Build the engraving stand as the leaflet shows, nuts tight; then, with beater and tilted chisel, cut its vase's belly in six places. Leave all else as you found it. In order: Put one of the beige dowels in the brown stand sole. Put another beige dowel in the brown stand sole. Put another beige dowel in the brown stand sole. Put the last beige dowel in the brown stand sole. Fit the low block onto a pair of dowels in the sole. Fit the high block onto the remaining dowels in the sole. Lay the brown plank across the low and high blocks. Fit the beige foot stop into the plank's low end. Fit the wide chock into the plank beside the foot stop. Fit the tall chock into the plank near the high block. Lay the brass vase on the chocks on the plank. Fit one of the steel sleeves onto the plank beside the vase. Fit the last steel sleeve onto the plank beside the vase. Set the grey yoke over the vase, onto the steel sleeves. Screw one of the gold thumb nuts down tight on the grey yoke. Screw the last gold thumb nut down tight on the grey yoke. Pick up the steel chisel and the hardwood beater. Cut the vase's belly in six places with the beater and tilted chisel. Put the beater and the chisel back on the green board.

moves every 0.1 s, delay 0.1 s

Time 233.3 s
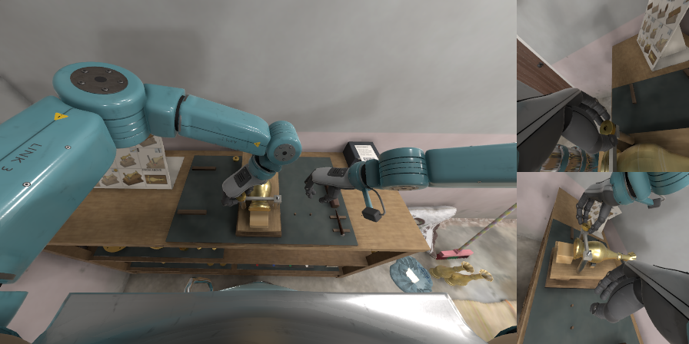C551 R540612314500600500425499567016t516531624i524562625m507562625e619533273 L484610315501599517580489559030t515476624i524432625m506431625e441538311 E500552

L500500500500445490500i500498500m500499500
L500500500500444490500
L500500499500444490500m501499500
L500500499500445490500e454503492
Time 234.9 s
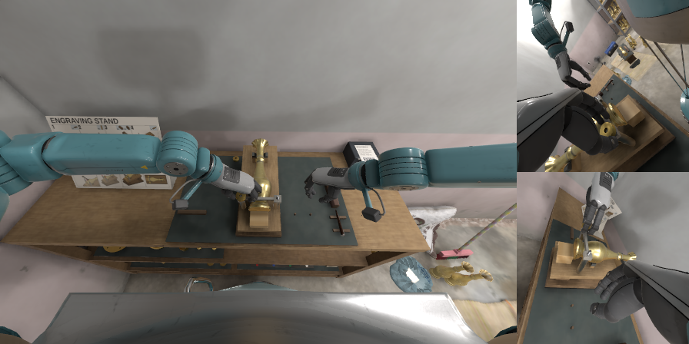C551 R540612314500600500425499567016t516531624i524562625m507562625e619533273 L485610314501598518400501501034t515479625i524430625m507430625e391551295 E500552

L498500501500490499500e507562475
L499500500500490499500e512554475
L499501500501490499500e516547476
L500501500501490498500e518541478
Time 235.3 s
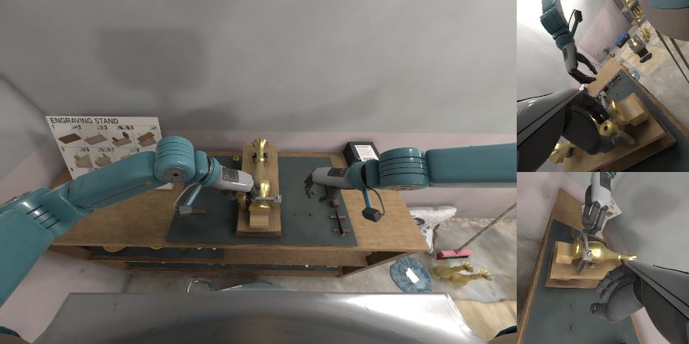C551 R540612314500600500425499567016t516531624i524562625m507562625e619533273 L485610314500598518401503484033t515477625i524430625m507430625e395582283 E500552

L500500500500490498500e520536479
L500500500500490499500e522532480
L502500500501485498500e534539472
L502500500501479496500e549547461
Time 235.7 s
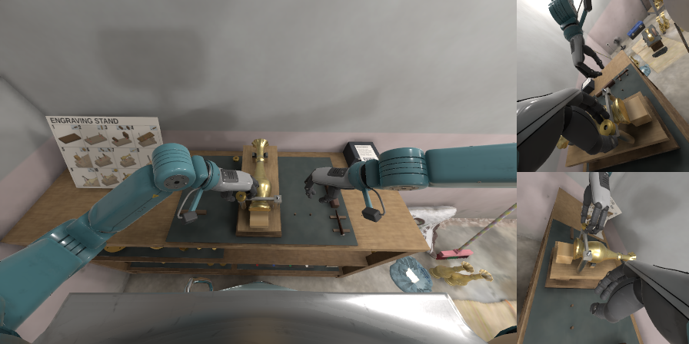C551 R540612314500600500425499567016t516531624i524562625m507562625e619533273 L485610315500598518406506467033t515477625i524430625m507430625e405598272 E500552

L500500500500481497500e541535467
hold
hold
L500500500500499500500t500498500i500501500m500501500
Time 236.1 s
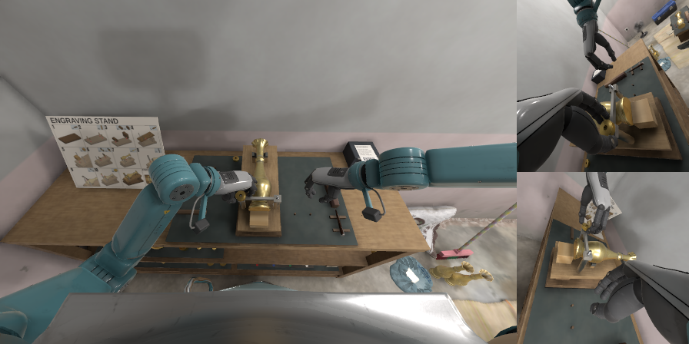C551 R540612314500600500425499567016t516531624i524562625m507562625e619533273 L484610315500598517413509451033t515477625i524430625m507430625e415606264 E500552

L500500500500498500500t500494500i500505500m500505500e505503496
L501500500500498500500e507504495
L501500500500498500500t500495500i500505500m500505500e505503496
Lt500500499i500505500m500499500e503502498
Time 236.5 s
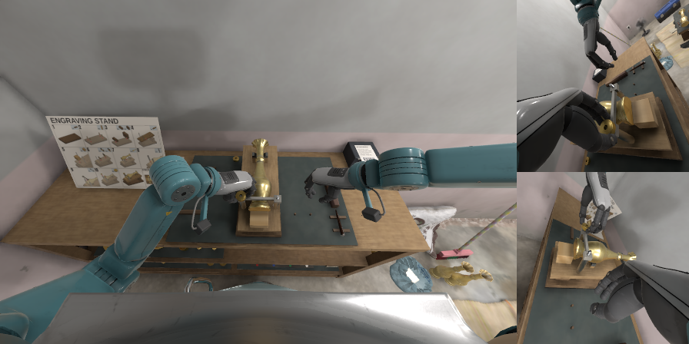C551 R540612314500600500425499567016t516531624i524562625m507562625e619533273 L484610315500598517415509449026t515474625i524434625m507433625e417608262 E500552

L500500500500501500500t500496499i500501500m500501500
L500500500500511502500t501488497i499504499m500505498e503500502
L500500500500524504500t501484496i499505498m499507497e501496510
L500500500500539507500t501488497m500506498
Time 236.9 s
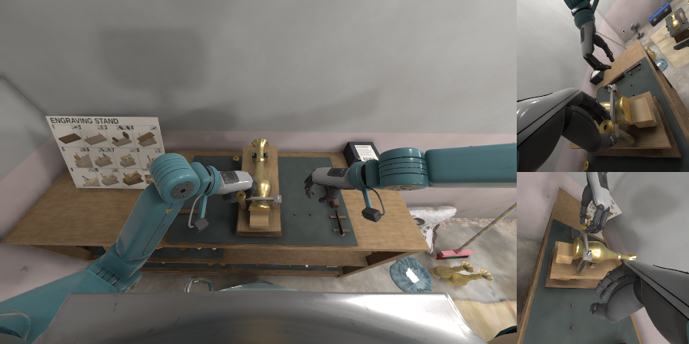C551 R540612314500600500425499567016t516531624i524562625m507562625e619533273 L484610315500598517409507458024t516473624i524435626m507434625e418608262 E500552

L500500500500550509500t501487497m500506498e486476540
L500499500500554509500t501486496i499506498
L500499500500555509500t500484495m500507497e497467545
L500499500500556509500t500482495i499508498m500508497e496456549
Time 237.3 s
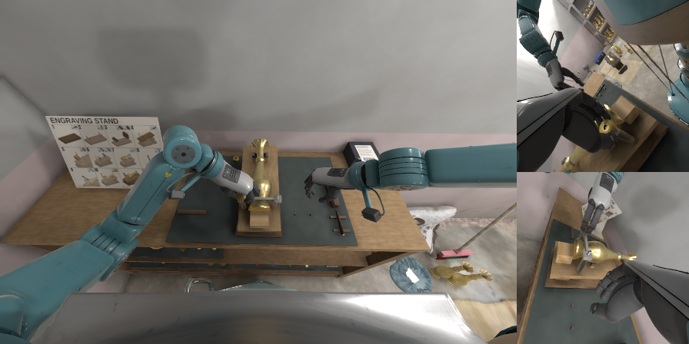C551 R540612314500600500425500567016t516531624i524562625m507562625e619533273 L484610315500598518408493538023t516472624i524435625m506434625e415596281 E500552

L500499500500556510500t500481495e498446551
L500499500499555510500e506442547
L500499499499555510500e517442541
L500499499500555509500e525443534
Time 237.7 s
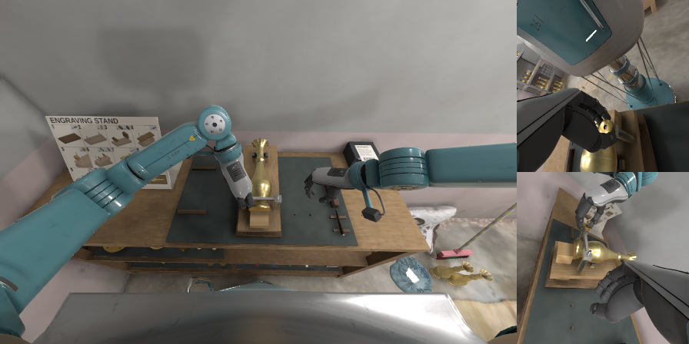C551 R540612314500600500425500567016t516531624i524562625m507562625e619533272 L484610315500598518457484589023t516472624i524435625m507434625e416578297 E500552

L500499500500556509500e532444528
L500500500500556510500e536446521
L500500500500555510500e537450514
L500499500500555510500e538455508
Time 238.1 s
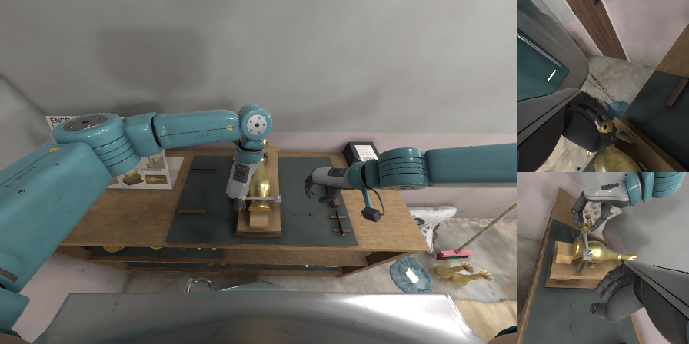C551 R540612314500600500425500567016t516531624i524562625m507562625e619533273 L484610315501598518547484587023t516472624i524435625m507434625e432549310 E500552

L499499500500554510500e533467503
L499499500500544508500e525474500
L499500500499532506500
L499500500500517503500
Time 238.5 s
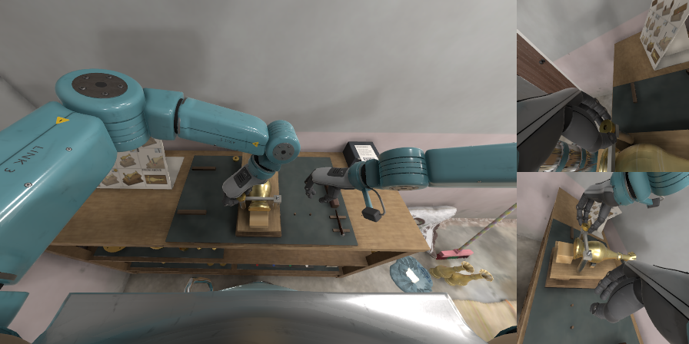C551 R540612314500600500425499567016t516531624i524562625m507562625e619533273 L484610315501598517589491544023t516472624i524435625m507434625e442539310 E500552

L499499500500506501500
hold
hold
L499500500500501500500t500486496i499506498m499506498
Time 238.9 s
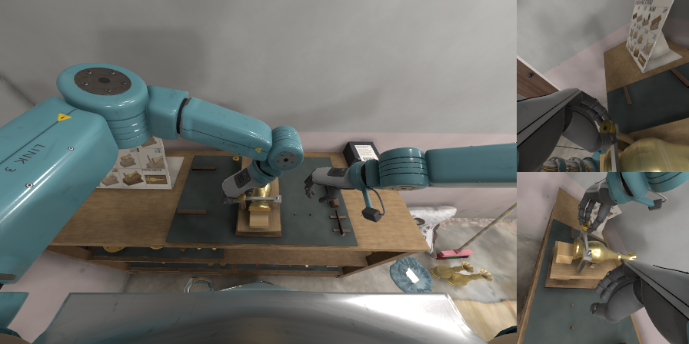C551 R540612314500600500425499567016t516531624i524562625m507562625e619533273 L484610315501599517594493534023t515472625i524436625m507434625e444538310 E500552

L499500500500503501500t500495499i500502499m500502499
L499500500500503501500t500501500i500499500m500499500e502497500
L499500500500500500500t500501500i500498500m501498500e500497500
L500500500500489498500t500501500i500497500m500498500
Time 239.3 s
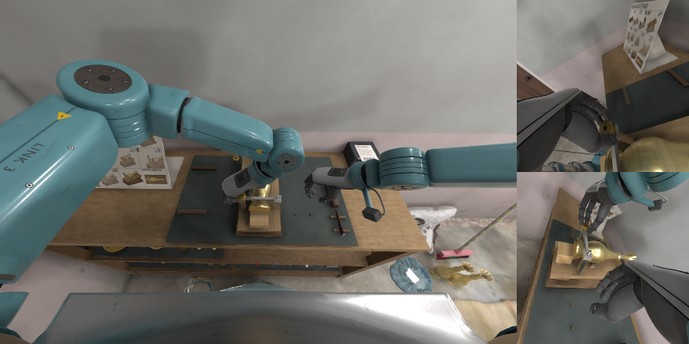C551 R540612314500600500425499567016t516531624i524562625m507562625e619533272 L484610315500599517595494531026t515475625i524435625m507433625e444536310 E500552

L500500499500476495500t500501500i500497500m500497500
L500501499500462493500t500503500i500496500m500496500
L500500500500451491500m500498500
L500500500500445490500
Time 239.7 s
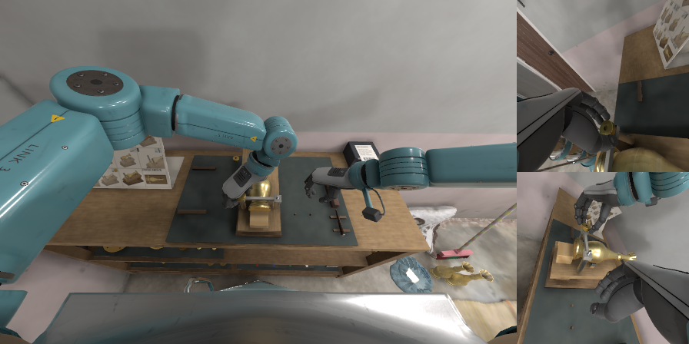C551 R540612314500600500425499567016t516531624i524562625m507562625e619533273 L484610315501598517574488567032t515477625i524431625m507430625e441538310 E500552

L499500500500444490500
L499500499500444490500
L500500499500445490500
L500500499500445490500t500500499
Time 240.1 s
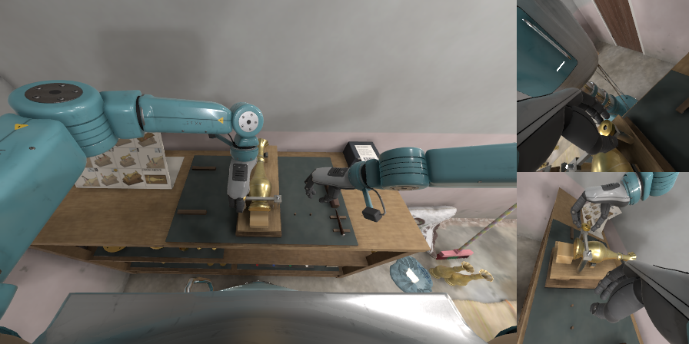C551 R540612314500600500425499567016t516531624i524562625m507562625e619533272 L484610315500598518499482598033t515478625i524430625m507429625e425542310 E500552

L500500500500445489500e450501484
L500500500500444489500t500499500
L500500500500445490500
L500500499500451491500
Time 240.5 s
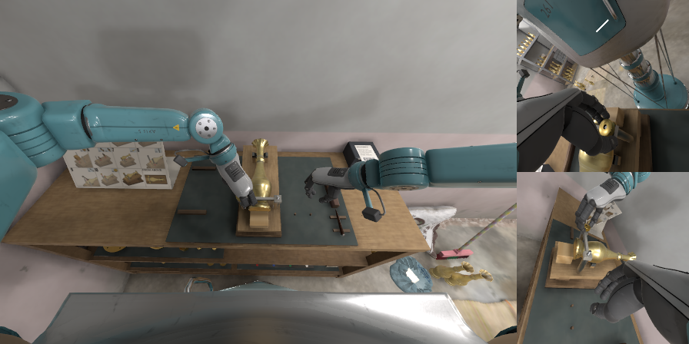C551 R540612314500600500425499567016t516531624i524562625m507562625e620533273 L484610315499598518419489557033t515477624i524430625m507429625e401543302 E500552

L501500499501457492500
L501500499500464492500e482501488
L501499499500475494500e486511490
L503500497500485496500e491531490
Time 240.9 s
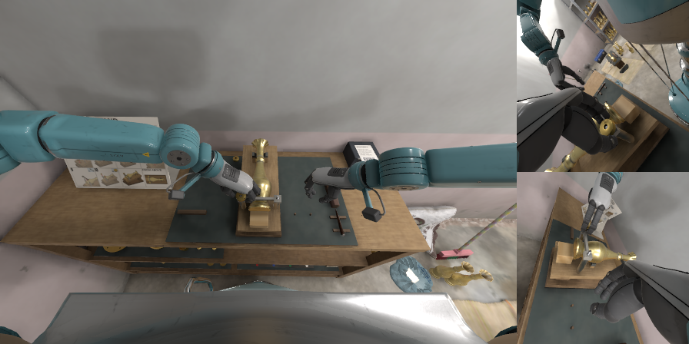C551 R540612314500600500425499567016t516531624i524562625m507562625e619533273 L484610315500598518400498509032t515477625i524430625m507429625e393543298 E500552

L503500498500489497500e491556483
L501500499500489498500e497571477
L499500501500489498500e505573472
L499500501501489498500e513567471
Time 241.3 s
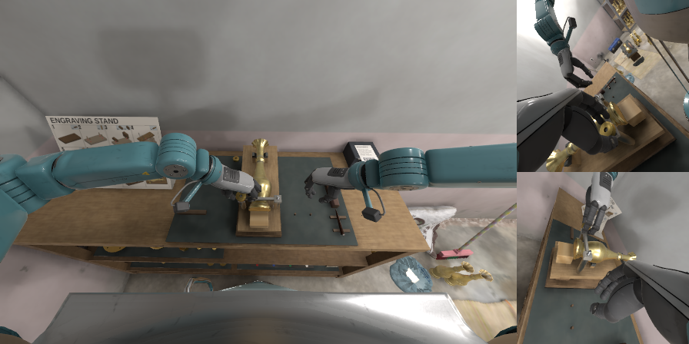C551 R540612314500600500425499567016t516531624i524562625m507562625e620533273 L485610314501598517400502495033t515477625i524430625m507429625e391562292 E500552

L499501501501488498500e518557472
L500501500500488499500e521549474
L500500500500489499500e524542476
L501500500501486498500e532543471
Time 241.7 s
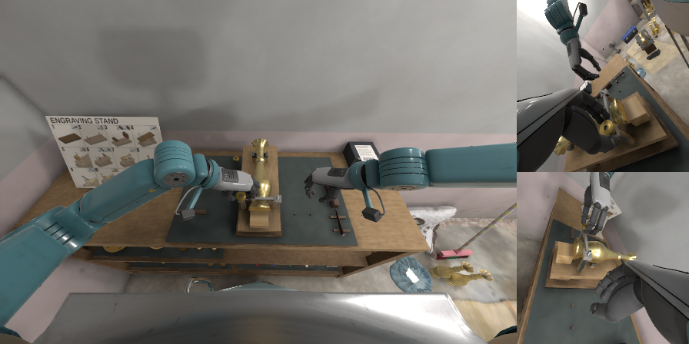C551 R540612314500600500425499567016t516531624i524562625m507562625e619533273 L484610315500598517403504477033t515477625i524430625m507429625e397587280 E500552

L502500500501480497500e546549461
L501500499500479497500e546541463
L500500499500488498500
hold
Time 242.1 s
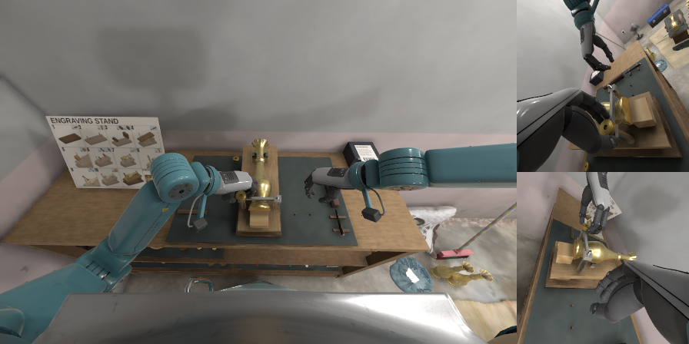C551 R540612314499600500425499567016t516531624i524562625m507562625e619533273 L484610315500599517413509452033t515477625i524430625m507429625e414606264 E500552

hold
hold
hold
L501500500500500500500
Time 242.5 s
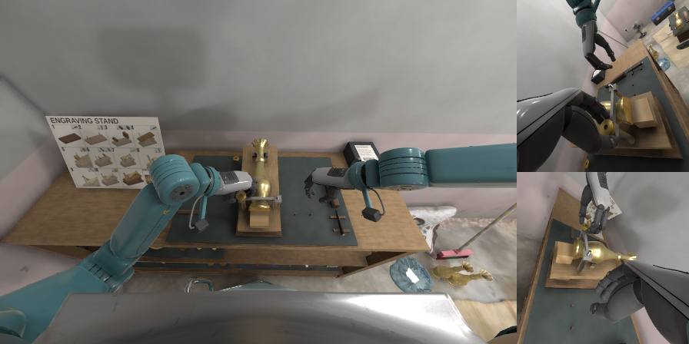C551 R540612314500600500425499567016t516531624i524562625m507562625e619533273 L484610315500598518413509452033t515477625i524430625m507429625e414606264 E500552

L501500500
L501500499
hold
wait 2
L500500500500499500500t500494500i499504500m500505500e505503498
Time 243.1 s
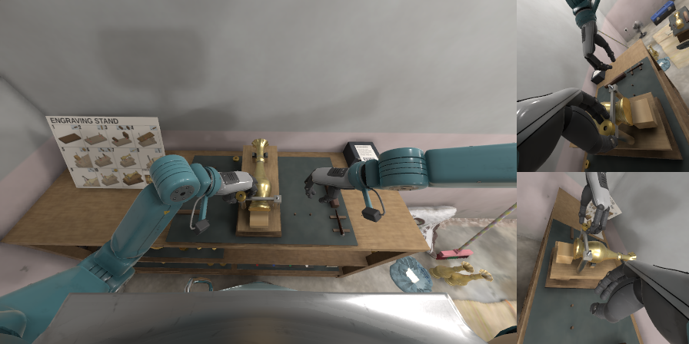C551 R540612314500600500425499567016t516531624i524562625m507562625e619533273 L485610314500598518413509452033t515477625i524430625m507429625e414606264 E500552

L500500500500498500500e507504497
L500499500500498500500t500494500i500504500m500505500e507503496
L500499500500498500500t500500499i500504500m499500500e505502497
Li500504500
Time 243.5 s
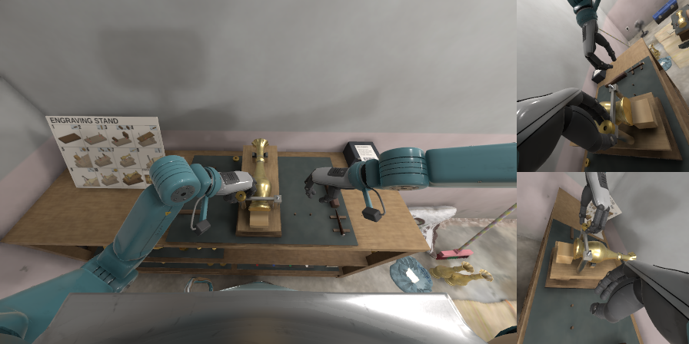C551 R540612314500600500425499567016t516531624i524562625m507562625e619533273 L485610314500598518414509450026t515474625i524433625m507433626e416607263 E500552

L500500500500501500500t500498499i500499500m500501499
L500500500500511502500t501490499i500501500m500504499e504500502
L500500500500523504500t501486498i499503499m500506499e503497510
L500500500500538507500t500490498m500505499
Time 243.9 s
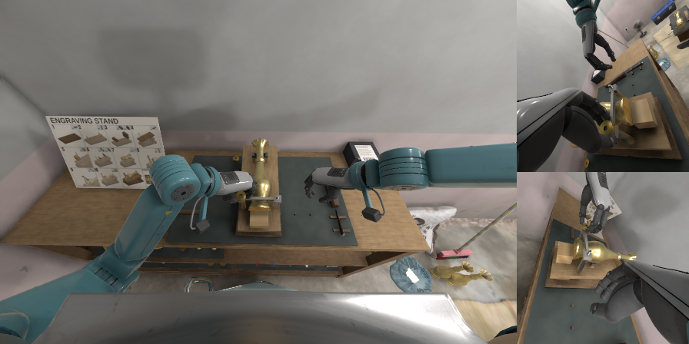C551 R540612314500600500425499567016t516531624i524562625m507562625e619533273 L485610314500598518409507459024t516473625i524435625m506433625e418607264 E500552

L500501501500550509500t499489497m500505498e486475540
L500501501500555509500t499487497i500504499m500506498
L500500501499556509500t499485496i500504499m500506498e498466546
L501500501499556510500t499483495i499505498m500507497e500459549
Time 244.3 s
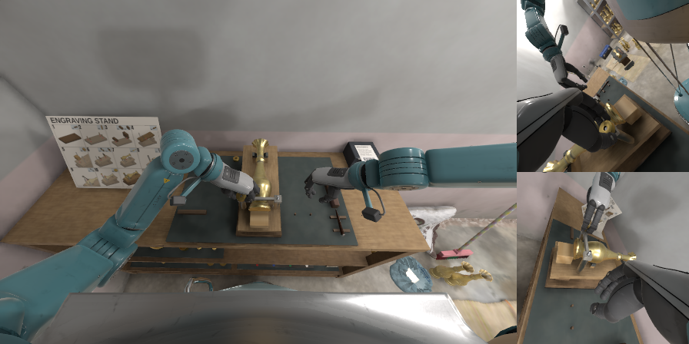C551 R540612314500600500425499567016t516531624i524562625m507562625e620533273 L485610314500598518404495529023t516473625i524436625m506434625e415595281 E500552

L501500501500556510500t499481494i499506498m500508497e502450549
L501500501500556510500t499480494e508444546
L502500501499556510500e516442542
L502500500499556510500t498481494e525442536
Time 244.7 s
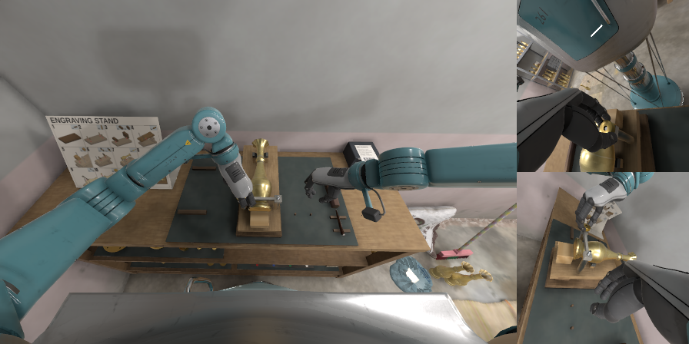C551 R540612314500600500425500567016t516531624i524562625m507562625e620533273 L484610315500598518457484589022t517472625i524436625m506435625e418573300 E500552

L502500500500556509500e531444529
L502500500500556509500e536444522
L502500500500556510500e539446515
L502500500500556510500e541451509
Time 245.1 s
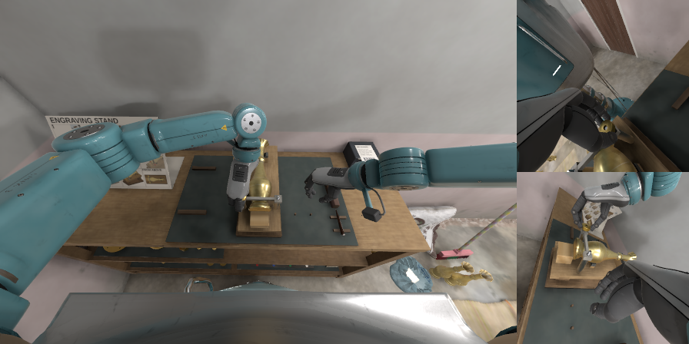C551 R540612314500600500425500567016t516531624i524562625m507562625e620533273 L484610315501598518538483591022t517472624i524436625m506434625e432550310 E500552

L501500500500554510500e534464503
L500500499500544509500
L501500499500532506500t496482494e517485499
L500500499500518503500
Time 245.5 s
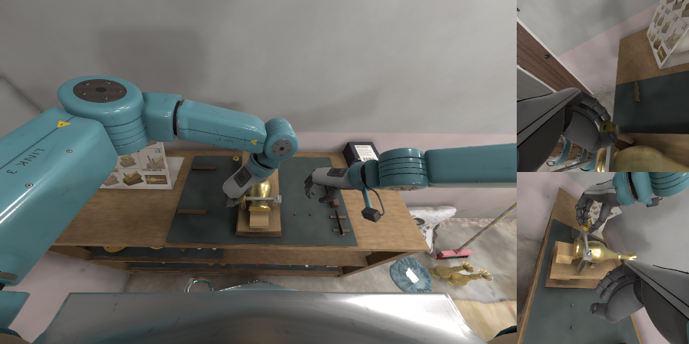C551 R540613314500600500425500567016t516531624i524562625m507562625e619533273 L484611315501598517589491545022t517471624i524435625m506434625e443539310 E500552

hold
L500500499500501501500
hold
hold
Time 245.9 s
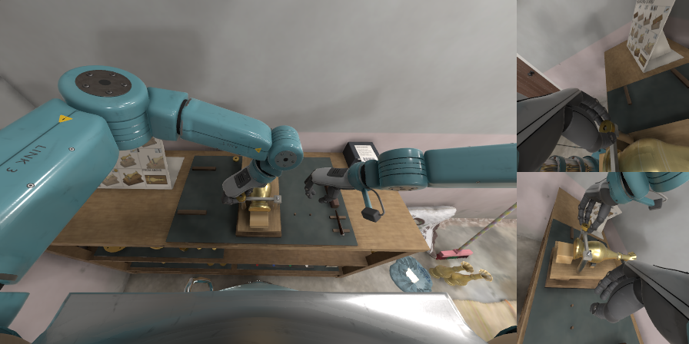C551 R540613314500600500425499567016t516531624i524562625m507562625e619533273 L485610315501598517593493535022t516471624i524436625m506433625e444538310 E500552

L500500498500502500500t498487497i499505499m500508498
L500500498500504501500t499496499i500502500m500503499
L500500498500504501500t500501500i500499500m500499500
L500501499500501500500t500501500
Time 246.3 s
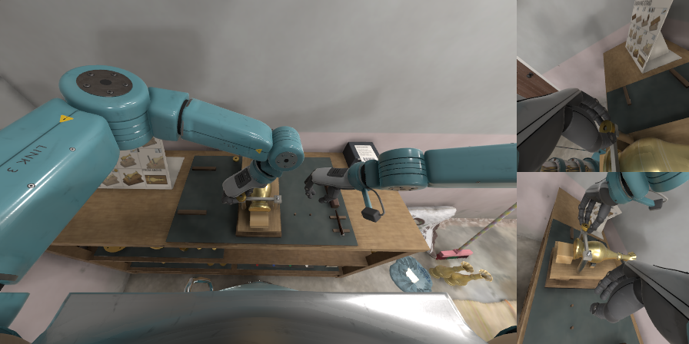C551 R540612314500600500425499567016t516531624i524562625m507562625e619533273 L485610315500599517595494532024t516472625i524435625m506433625e445538310 E500552

L500501499500490498500t499501500i500498500m500498500
L499500499500477496500t499502500i500498500m500498500
L499500500500462493500t499503500i500497500m500497500
L499501500500451491500m500498500
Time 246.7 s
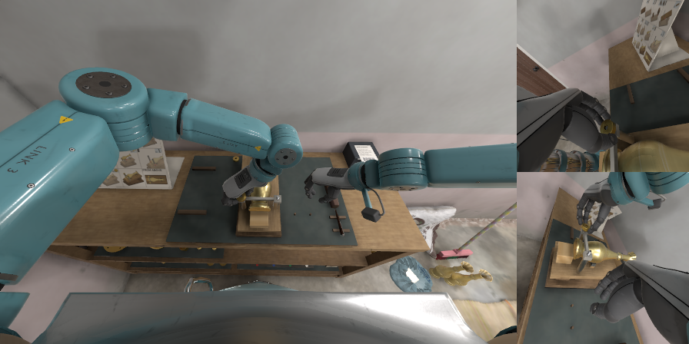C551 R540612314500600500425499567016t516531624i524562625m507562625e619533273 L485610315501598517585490552029t516475625i524432625m506431626e441540311 E500552

L499501500500446490500
L500500500500445490500
L500500500500444490500i500499500e459504496
L500500500500445490500
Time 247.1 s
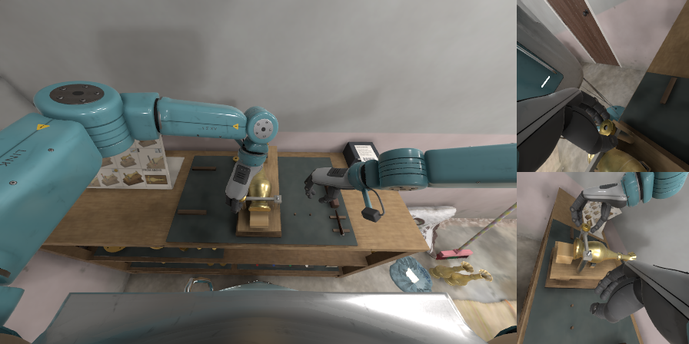C551 R540612314500600500425499567016t516531624i524562625m507562625e619533273 L485611315501598518530483594032t515477625i524431625m506429626e430543310 E500552

L499499500500445490500
L499499499499445490500
L500500499500445490500
L500501500500446490500
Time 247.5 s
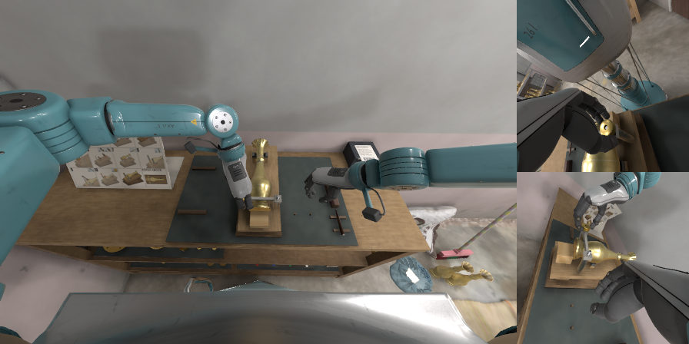C551 R540612314500600500425499567016t516531624i524562625m507562625e620533273 L484610315500598518441485580033t515477625i524430625m506429626e406544304 E500552

L500501500500450490500
L500500499500456491500
L501500498500464493500e482502488
L501500499500475495500e486510490
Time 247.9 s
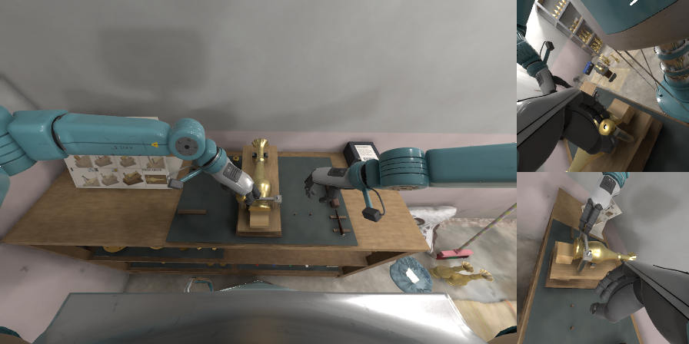C551 R540612314500600500425499567016t516531624i524562625m507562625e620533273 L484610315500598518403496523033t515477625i524430625m506429626e394543298 E500552

L502499498500485496500e492527490
L502500498500489497500e493547485
L502500499500489498500e498565479
L500500501501489498500e506570474
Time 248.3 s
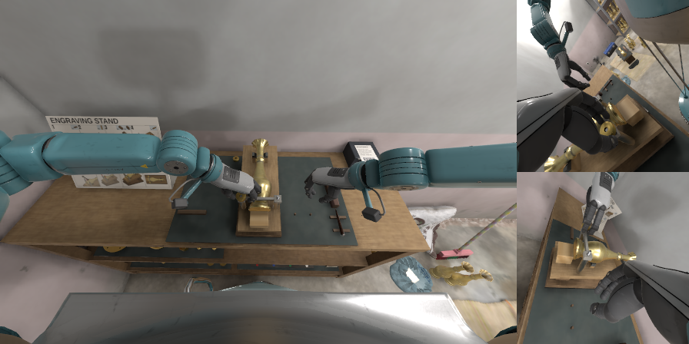C551 R540612314500600500425499567016t516531624i524562625m507562625e619533273 L485610314501598517400501501033t515477625i524430625m506429626e391554294 E500552

L499500501501489498500e512567471
L499501500500488499500e518558472
L500501500500488499500e522549474
L501500500501489498500e524542475
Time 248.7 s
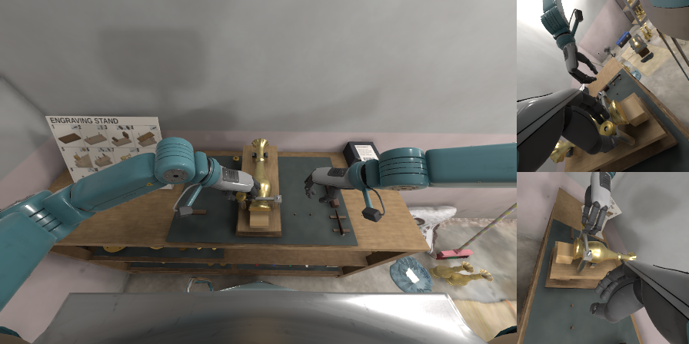C551 R540612314500600500425499567016t516531624i524562625m507562625e619533273 L485610314501598517401503484033t515477625i524430625m506429626e395582283 E500552

L501500500501485497500e534547469
L501500500501478497500e549552459
L500500500500480498500e544538465
L500500499500490499500
